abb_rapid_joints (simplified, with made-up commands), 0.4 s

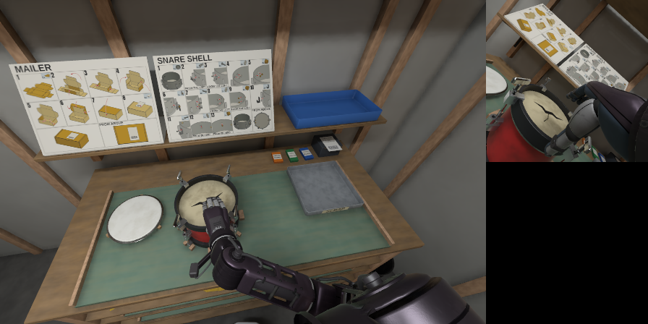R joints 2 22 -47 125 -41 -68 59, 432 -51 239, 54 -2 -84, 84 -3 54, 81, tips 12 -10 103, 18 86 105, 3 89 105, -11 90 102, -24 88 86. Torso joints 909. Base. Head -22 46. Camera 125 -32 782, 65 -26 -72, -37 -93 0
MoveAbsJ [2.2,22.4,-47.2,124.9,-40.6,-68.0,59.2], v10, fine, tool0;
g_MoveTo 80.6;
Set_thumb [12.2,-10.4,103.2];
Set_index [18.0,86.0,105.3];
Set_middle [3.2,89.4,105.5];
Set_ring [-10.5,90.4,102.4];
Set_little [-23.6,88.1,85.5];
Set_torso [909.4];
Set_base [0.0,0.0,0.0];
Set_head [-22.0,45.9];

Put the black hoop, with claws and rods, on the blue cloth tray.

MoveAbsJ [0.9,21.8,-47.3,120.4,-43.5,-64.8,62.4], v60, fine, tool0;
g_MoveTo 60.8;
Set_thumb [12.2,5.5,104.2];
Set_index [18.0,76.0,105.3];
Set_middle [3.2,77.4,105.4];
Set_ring [-10.5,78.4,102.4];
Set_little [-23.6,79.1,90.5];
Set_base [-0.1,0.0,0.0];
Set_head [-21.9,45.9];
